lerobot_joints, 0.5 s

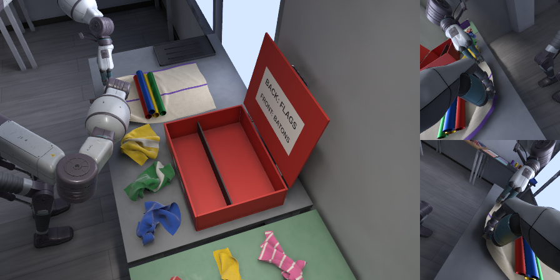R joints 104 50 -91 120 96 -50 -27, 537 -33 65, -8 3 -100, -1 100 3, 0, tips 23 55 151, 32 70 154, 6 68 153. L joints 126 61 -117 119 116 -43 -50, 540 163 65, -9 -1 -100, 2 100 -2, 0, tips 23 -55 151, 31 -71 154, 6 -67 153. Torso joints 409. Base. Camera 584 -1239 1254, 20 59 -78, 95 -32 0
{"right_j1.pos": 104.0, "right_j2.pos": 50.1, "right_j3.pos": -91.3, "right_j4.pos": 119.7, "right_j5.pos": 95.8, "right_j6.pos": -49.7, "right_j7.pos": -27.0, "right_grip.pos": 0, "right_thumb_x.pos": 22.5, "right_thumb_y.pos": 54.5, "right_thumb_z.pos": 150.6, "right_index_x.pos": 31.6, "right_index_y.pos": 70.1, "right_index_z.pos": 154.1, "right_middle_x.pos": 6.2, "right_middle_y.pos": 67.9, "right_middle_z.pos": 152.6, "left_j1.pos": 125.5, "left_j2.pos": 61.1, "left_j3.pos": -117.1, "left_j4.pos": 119.0, "left_j5.pos": 115.9, "left_j6.pos": -43.4, "left_j7.pos": -50.4, "left_grip.pos": 0, "left_thumb_x.pos": 22.6, "left_thumb_y.pos": -54.9, "left_thumb_z.pos": 150.6, "left_index_x.pos": 31.1, "left_index_y.pos": -71.0, "left_index_z.pos": 154.4, "left_middle_x.pos": 6.5, "left_middle_y.pos": -67.0, "left_middle_z.pos": 153.0, "t1.pos": 408.9, "forward.pos": 0.0, "left.pos": 0.0, "turn_left.pos": 0.0}

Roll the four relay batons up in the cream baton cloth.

{"right_j1.pos": 107.4, "right_j2.pos": 46.8, "right_j3.pos": -88.5, "right_j4.pos": 111.2, "right_j5.pos": 109.2, "right_j6.pos": -57.6, "right_j7.pos": -31.4, "right_grip.pos": 0, "right_thumb_x.pos": 24.6, "right_thumb_y.pos": 76.4, "right_thumb_z.pos": 140.6, "right_index_x.pos": 29.4, "right_index_y.pos": 51.2, "right_index_z.pos": 146.1, "right_middle_x.pos": 6.8, "right_middle_y.pos": 62.7, "right_middle_z.pos": 150.3, "left_j1.pos": 126.9, "left_j2.pos": 56.9, "left_j3.pos": -113.2, "left_j4.pos": 110.3, "left_j5.pos": 127.2, "left_j6.pos": -53.7, "left_j7.pos": -52.5, "left_grip.pos": 0, "left_thumb_x.pos": 24.6, "left_thumb_y.pos": -75.8, "left_thumb_z.pos": 140.9, "left_index_x.pos": 29.0, "left_index_y.pos": -51.6, "left_index_z.pos": 146.4, "left_middle_x.pos": 6.4, "left_middle_y.pos": -60.8, "left_middle_z.pos": 149.7, "t1.pos": 407.2, "forward.pos": -0.1, "left.pos": 0.0, "turn_left.pos": 0.0}
